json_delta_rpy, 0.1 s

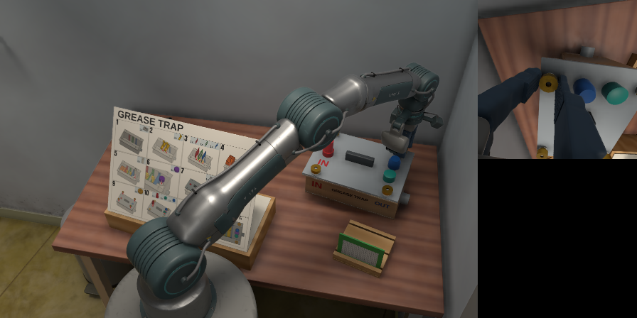R 352 -676 140, 1 0 -100, -68 73 0, 27. Base. Camera -573 -78 1197, 69 -10 -72, -20 -98 -6

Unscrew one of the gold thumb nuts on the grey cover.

{"arm": {"position": {"x": -1.6, "y": -2.9, "z": 0.1}, "rotation": {"roll": 0.0, "pitch": -0.1, "yaw": 12.1}, "grip": 0.26}}
